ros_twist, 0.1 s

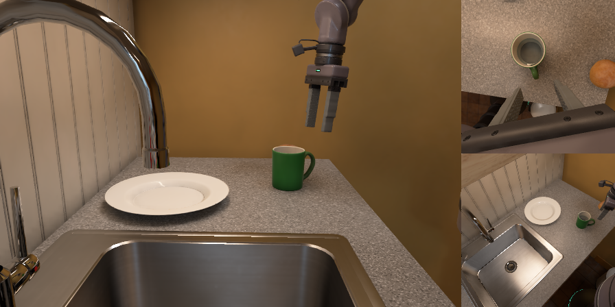R 481 89 152, 4 10 -99, 92 -39 0, 62. Camera -25 857 306, 71 -66 -25, -68 -73 0

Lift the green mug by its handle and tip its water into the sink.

twist: {linear: {x: -0.003, y: 0.019, z: -0.099}, angular: {x: 0.08, y: 0.00, z: 0.00}}
gripper: {position: 0.059}
